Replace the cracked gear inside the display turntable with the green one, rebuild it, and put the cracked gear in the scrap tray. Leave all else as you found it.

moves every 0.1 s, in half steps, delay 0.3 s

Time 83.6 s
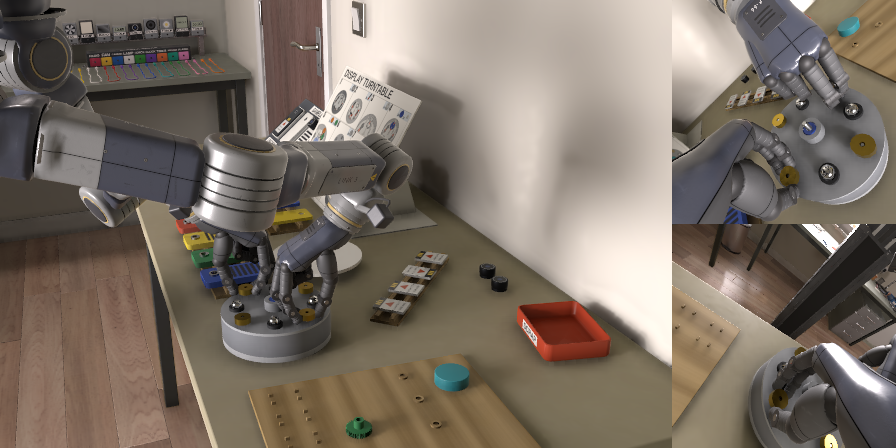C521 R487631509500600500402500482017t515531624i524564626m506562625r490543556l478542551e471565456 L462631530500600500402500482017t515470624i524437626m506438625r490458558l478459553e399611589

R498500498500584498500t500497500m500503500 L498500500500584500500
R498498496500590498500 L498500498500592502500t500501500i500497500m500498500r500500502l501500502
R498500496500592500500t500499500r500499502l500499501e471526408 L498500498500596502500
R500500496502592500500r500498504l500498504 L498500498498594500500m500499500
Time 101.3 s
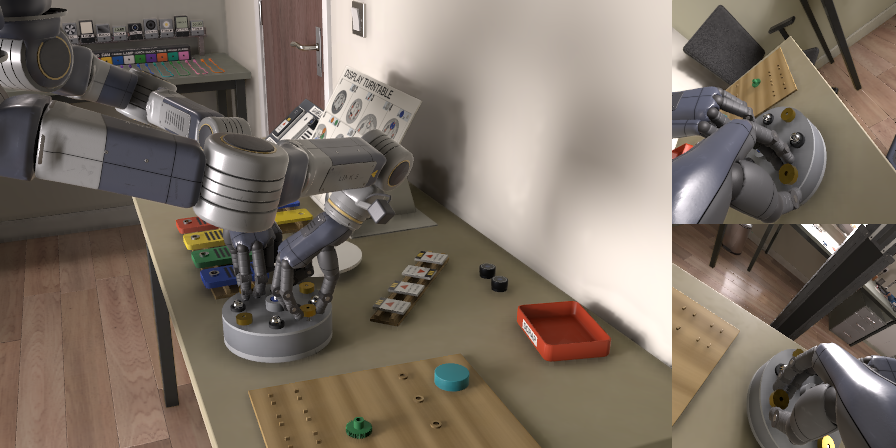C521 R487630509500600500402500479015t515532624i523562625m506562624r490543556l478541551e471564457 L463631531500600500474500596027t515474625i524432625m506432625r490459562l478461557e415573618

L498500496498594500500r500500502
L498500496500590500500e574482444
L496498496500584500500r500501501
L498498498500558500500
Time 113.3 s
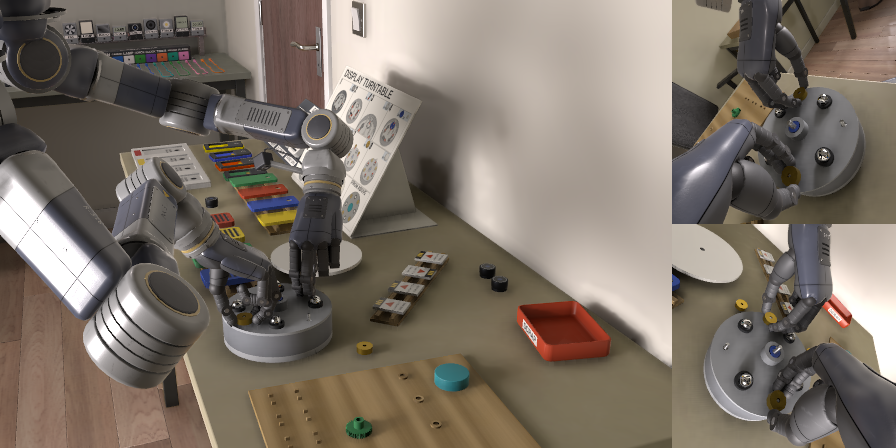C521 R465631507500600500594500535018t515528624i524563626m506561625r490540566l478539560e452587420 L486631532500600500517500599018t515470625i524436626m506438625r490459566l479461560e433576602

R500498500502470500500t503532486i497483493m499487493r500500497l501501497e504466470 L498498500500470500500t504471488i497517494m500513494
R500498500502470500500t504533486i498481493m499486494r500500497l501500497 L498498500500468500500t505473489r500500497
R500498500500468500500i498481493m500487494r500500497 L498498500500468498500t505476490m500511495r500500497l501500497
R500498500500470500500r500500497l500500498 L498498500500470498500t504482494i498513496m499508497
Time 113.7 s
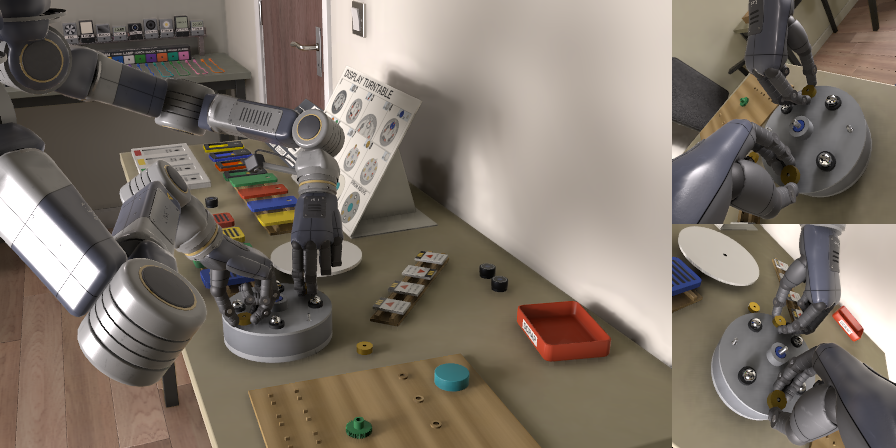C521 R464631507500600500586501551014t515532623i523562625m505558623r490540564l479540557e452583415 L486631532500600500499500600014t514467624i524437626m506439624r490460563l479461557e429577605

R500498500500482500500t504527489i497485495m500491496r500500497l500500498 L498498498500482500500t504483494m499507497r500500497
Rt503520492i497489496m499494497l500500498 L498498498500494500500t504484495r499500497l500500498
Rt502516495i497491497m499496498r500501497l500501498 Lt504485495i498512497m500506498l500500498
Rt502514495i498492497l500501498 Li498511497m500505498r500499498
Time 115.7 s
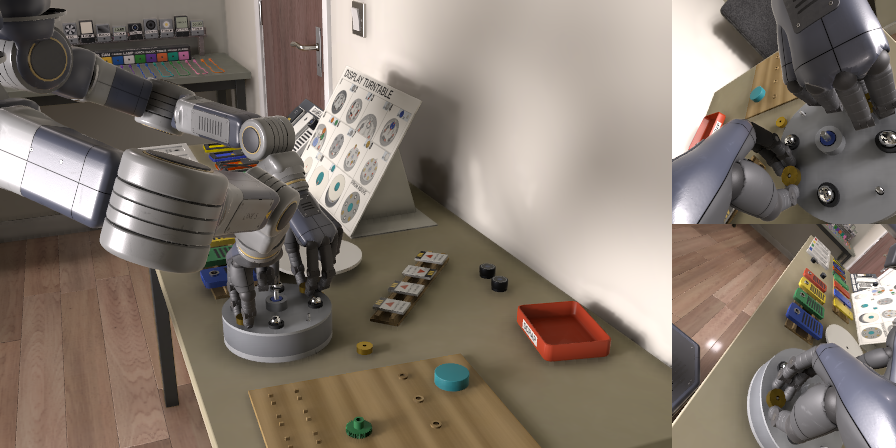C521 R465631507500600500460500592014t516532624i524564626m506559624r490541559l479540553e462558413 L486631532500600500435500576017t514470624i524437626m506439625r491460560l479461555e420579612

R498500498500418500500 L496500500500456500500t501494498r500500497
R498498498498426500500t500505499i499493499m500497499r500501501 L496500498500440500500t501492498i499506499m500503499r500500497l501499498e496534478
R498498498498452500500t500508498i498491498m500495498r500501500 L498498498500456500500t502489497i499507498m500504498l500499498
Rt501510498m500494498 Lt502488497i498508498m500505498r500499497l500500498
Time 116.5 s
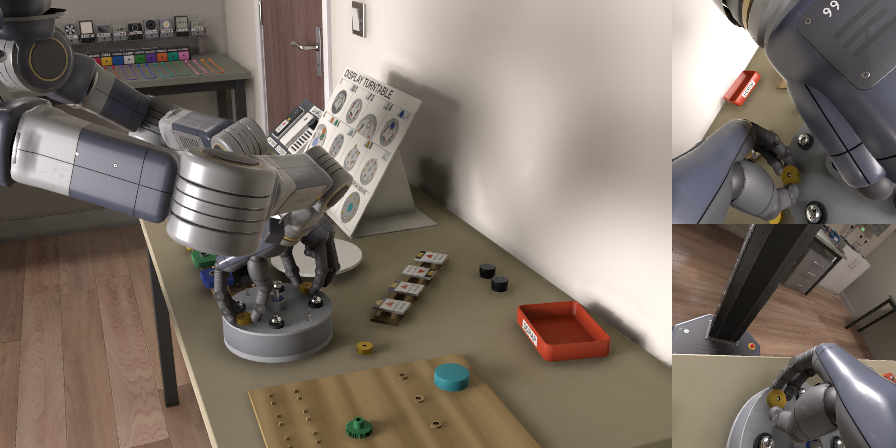C521 R465631508500600500405500531015t514532624i524564626m506560624r490543557l478541552e470561433 L486631532500600500409500541015t514469624i524438626m506440624r490459558l479460553e418586608

Rt501502500i499496499m500499500r500500501l501499502 L498498498500498500500t502492498i499505499r499499499
Rt501504500i499494499m500497499r500499502 Lm500502499
Rt501509498i499492498m500494498 L500498498r500499499
Rt501508498i499493498m500495498r500500499l500500499 Lt502493498
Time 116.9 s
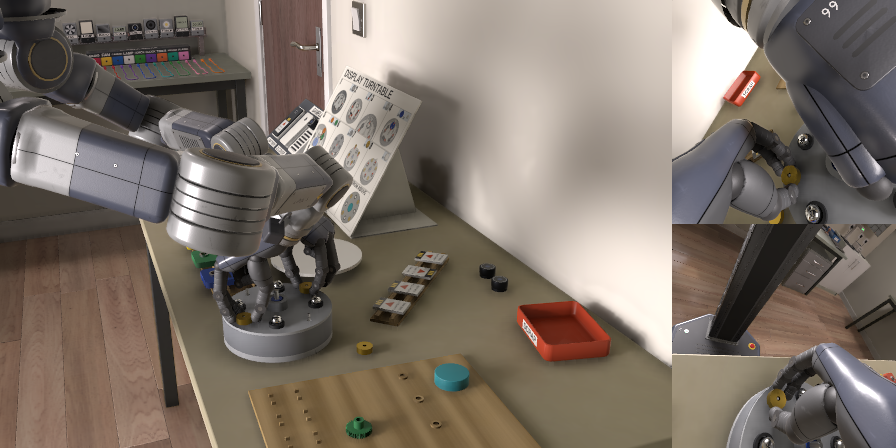C521 R465631508500600500405500531016t515531624i524564626m506560625r490543557l478542551e470561433 L486631532500600500409500541015t514469624i524437626m506440624r490458557l478458551e418586608

Rt501505498i499495498m500497498l500501499
Rt501503499i499496499m500498499 Lt502494499i500504499m500501500r500500501
R500500496500504500500t501502500i500497500m500499500r500500501 L498498498500504500500t501496499i500502499r500500501
R498500496500512500500t500501500i500499500m500499500l500499501 L498498498500512500500t500499500i499500500m500501500r500500499
R498500496500526500500t500499500i500501500m500501500e494498478 L498498498502526500500t500501500i499498500m500499500r500500499
R498500496500546498500t500497500i500503500m500502500 L498500498502546500500t500503500i500497500m500497500
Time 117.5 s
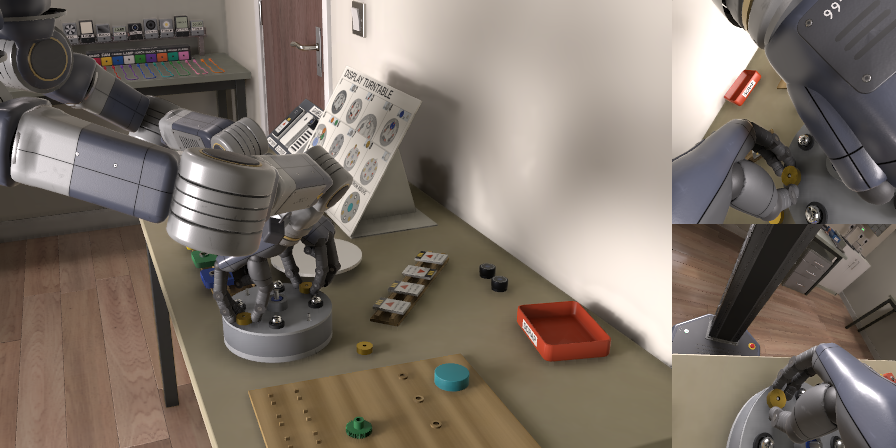C521 R465631508500600500405500531016t515532624i524564626m506560625r490542557l478542552e470561432 L486631532500600500409500541016t514470624i524438626m506439625r490457556l478458551e418586608

R498500496500562498500t500496500i500504500m500504500 L498500498500562500500t500504500i500496500m500495500
R498500496500572500500t500495500i500504500m500506500r500499501l501500501e473502436 L498500498500570500500
R498500498500576500500t501497500i500502499m500506500r500498503l500500502 L500498498500576500500i500497500m500497500
R500500498500580500500m500504500r500498504l501498503e473482444 L500500498500580500500
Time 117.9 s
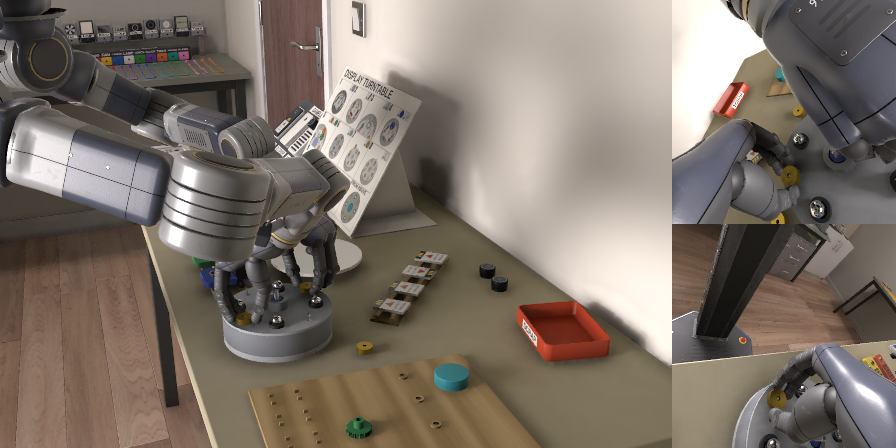C521 R465631507501600500416501554020t514530624i524566626m506563625r490542558l478541553e466562423 L486631532500600500422500563020t514471624i524435626m506438625r490457556l478458551e420579612

R498498498500582500500i499500499m500501500r500498504l501498503 L498500498498584500500i500498500
R498498498500576500500i499499500r500499503l501498503e487458467 L498498498498576500500i500497500r500500501l500500501
R498498500502566500500l500500502 L498498496498566500500
R496500500502560500500r500500502l500500502e495480490 L498498498500560500500i500499500m500499500r500502502l500501502
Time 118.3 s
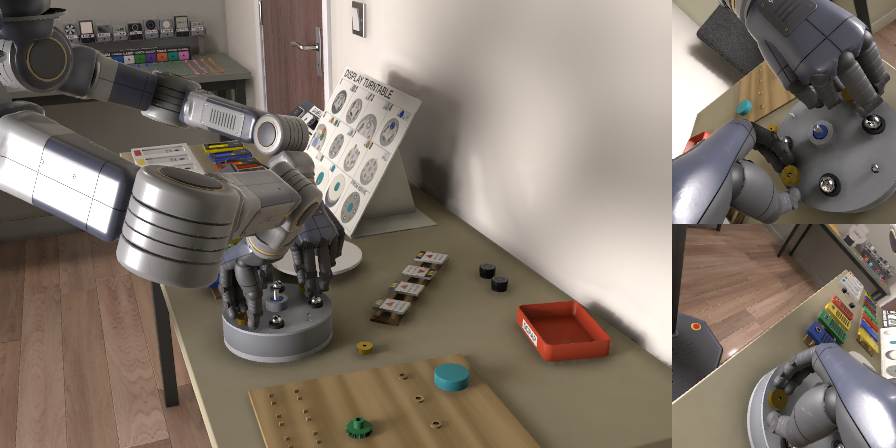C521 R465631507500600499460501592028t515526624i524569625m506569625r490540561l479539555e461557411 L487631532500600501469499595026t514474624i524432626m506434625r490457556l478458551e426575609

R494500500500558502500e478540478 L498500498500560500500t501500500i500502500r500502504l500502504
R496498500500560500500r500500502l500500502e462588475 L498500498500560500500m500498500r500501504l500500504
R500498498500562498500r500501501 L498498498502562498500r500501503l501501504
R500500500500572498500r500501501 L498498498502570498500r500500502l501501504
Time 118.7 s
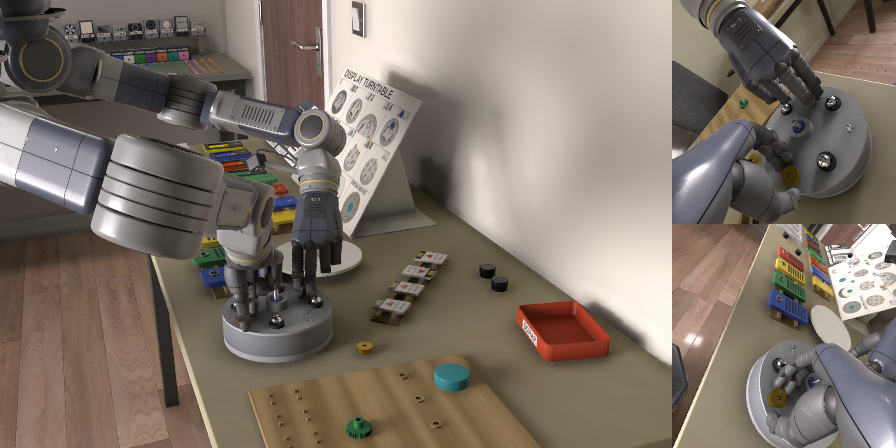C521 R465631507500600499508501600027t515526624i523567625m506568625r490539564l479539558e458556407 L486631532499600500519500598028t514474624i524429626m506433625r490458558l478459552e435574601

R500500500500584500500 L498500500500582500500r500500502
R500498500500592498500 L498500500500590500500r500500502e557470415
R500498500498594498500e484598574 L498500498500592500500r500500502l500500501
R498500502498590498500 L498498500500590500500r500500502
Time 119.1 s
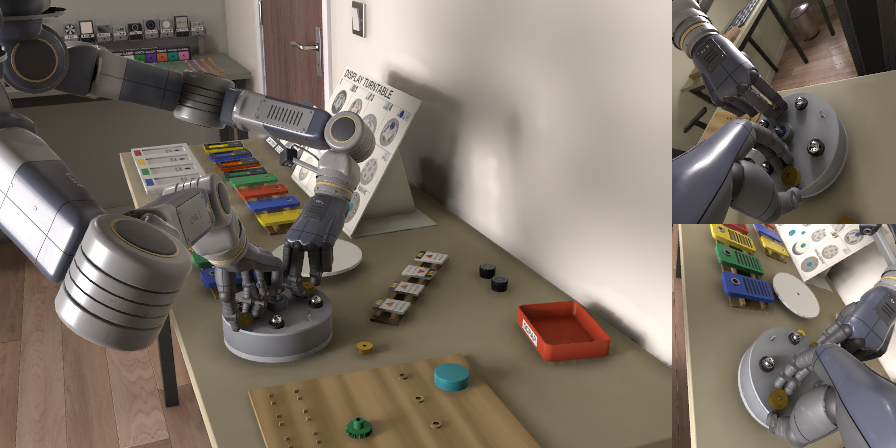C521 R464631507499600500556501583027t515526624i523567625m506568625r490540566l479539559e448579407 L486631531500600500564500576027t515474624i524431626m506432625r490459562l479461558e445570588

R496500500498584500500 L496498500500584500500r500500502
R496500500498558500500 L496498500500558498500r500500502
R496502500498526498500 L498498500502526498500
L498500500502506500500
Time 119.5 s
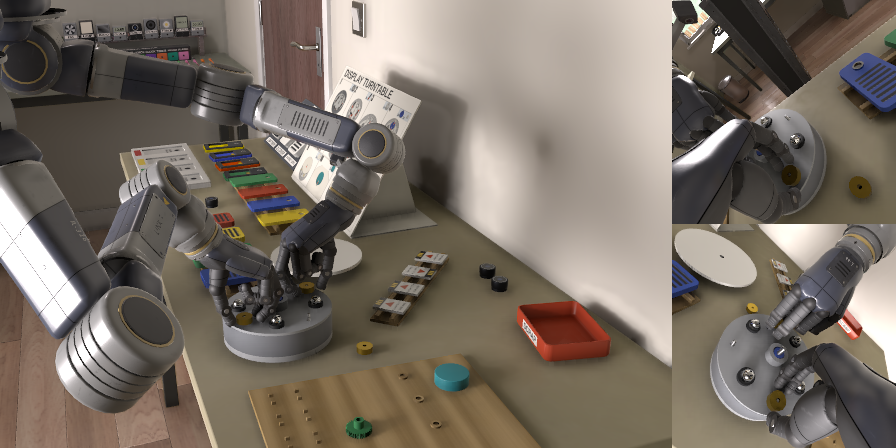C521 R465631507500600501596500529027t515526624i523568625m506568625r490540566l479539559e444598424 L486631531499600500598501519027t515474624i524431626m506432625r490459564l478461559e453564572

hold
Rt500501500 Li500502499
Rt500505500i500496500m500495500 Lt500496500i500506499m500504500
R498498500500498500500 L498500500500498500500
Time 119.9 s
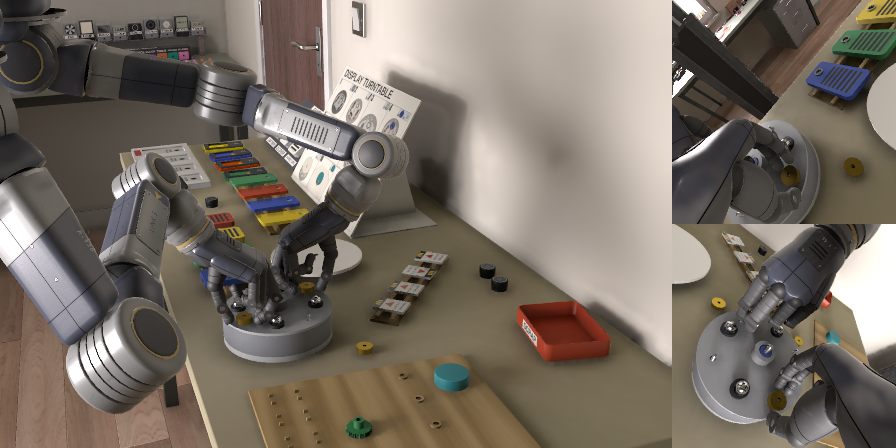C521 R464631507500600501599500510027t515526624i523568625m506568625r490540566l479539559e444600428 L486631531500600500600500500027t515474624i524431626m506432625r490460566l478461559e454564569

R500498500500496500500t500505500i500495500e508490495 Lt500496500i500504500
R500500500t500502500i500500499m500500499 L498498500500498498500t501500500i500499500m500499500
R500500500500494500500t501508498i500498499m500498499r500500498l500501499 L498498500500492498500t501496499i500502500m500501500r500500499
R500500500500486500500t501513496i499496498m500496498r500500497l501500497 L498498502500486500500t501490497i499505498m500504498r500500497l501500497
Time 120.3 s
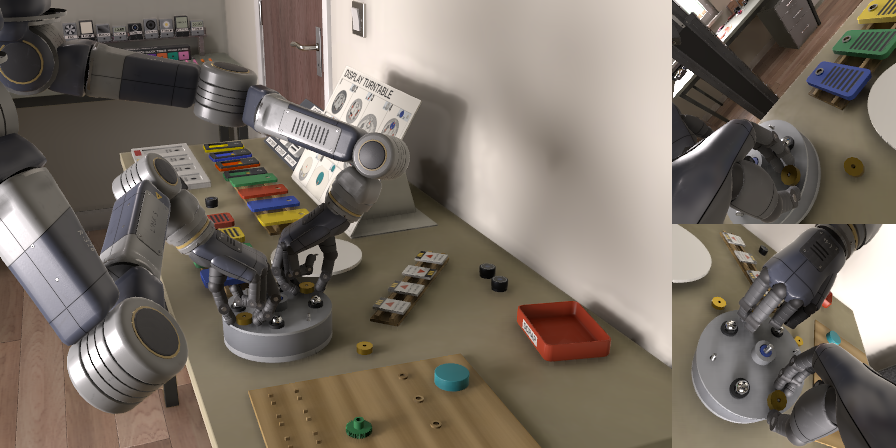C521 R464631507500600500599500511020t515529625i523564625m506564625r490540566l479539559e444600428 L486631531500600500600500501021t515471624i524435625m506435625r490460566l478461559e454564569

R500500500500460500500t501514496 L498500502498460500500t501490497e496504524
R502498500500426500500t501515495i499495498m500496498r500500497l501501497 L498500500500426500500t500494499i499504499m500502500r500500497
R502498502500404500500t501516495i500494499r500500497l501501497e517412406 L498500502500404500500t501494499i499504499m500501500r500500497l501499498
R500500500500396500500t502517494i500493498m500496498 L498500502498398500500t502492498i499505499m500502500l501499498
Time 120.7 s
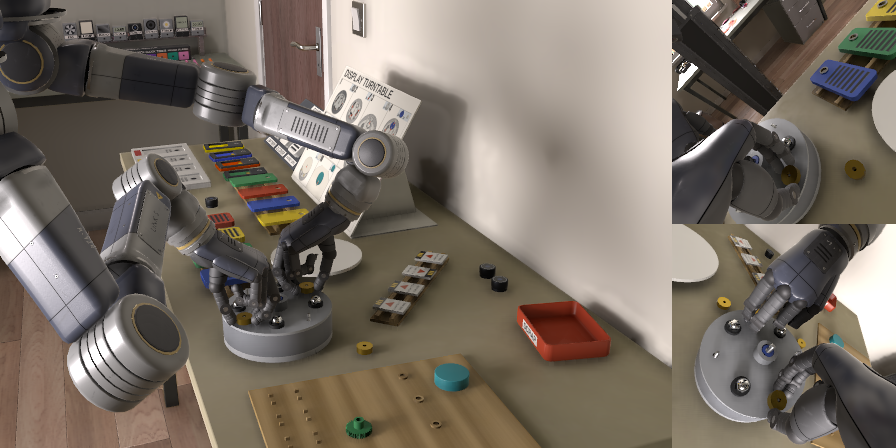C521 R464631507500600500598500521017t515530624i523563624m506562624r491540564l479539558e445596423 L486631531500600500600500510017t515468624i524436625m506437624r490460564l479461558e453564573

R500498500500402500500t502518494i499492498m500495499r499500497l500500498 L498498502498404500500t502490497i499506499m500503499r500500497l500500498e448526584
R500498502502416500500i499491497l500500498 L498498500500416500500t502488496i499507498r500500497l500500498
R498498502502424502500m499494498r500501497l500500498 L498500500500424500500t502489497l500500498
R498498500502430502500l500501498 L498498500500432500500t502488497i499508498m500504499r500499497l500499498e450518552
